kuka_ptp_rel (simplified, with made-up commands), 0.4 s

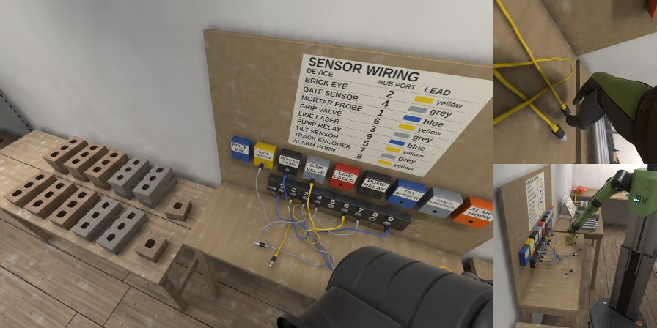R joints -41 43 49 -44 92, -109 -671 853, -58 -11 -81, 9 -99 7, 15, tips 15 26 124, 15 68 125, 6 43 74, -10 40 66. Torso joints 918. Base. Head -34 46. Camera 117 -46 1674, 58 -39 -72, -56 -83 0

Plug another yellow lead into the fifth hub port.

PTP_REL {A1 6.34, A2 -1.88, A3 -10.23, A4 5.83, A5 -4.51}
GRIP(14.7)
